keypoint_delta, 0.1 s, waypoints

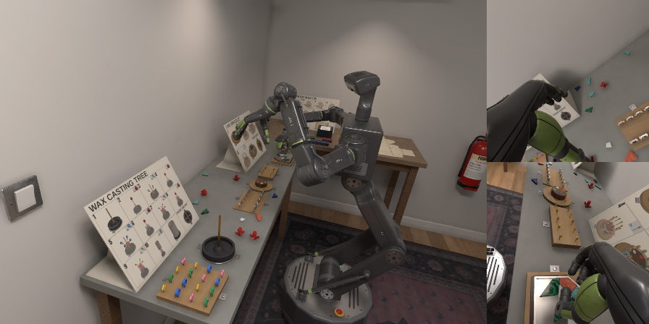R 304 666 1715, 14 98 -15, -73 0 -69, 11, tips 17 29 106, 18 65 107, 6 44 74, -10 40 66, -21 39 59. L 64 376 1099, -1 100 0, 95 1 -32, 96, tips 15 12 123, 21 -106 124, 4 -106 125, -13 -107 122, -28 -104 102. Base. Camera 736, 3 40 92, 100 -7 0

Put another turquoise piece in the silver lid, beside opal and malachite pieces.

R502498525499500484482500492t500498501i499502501m500500501r500500501l500501499 L499501500500499500500499499 B500500500
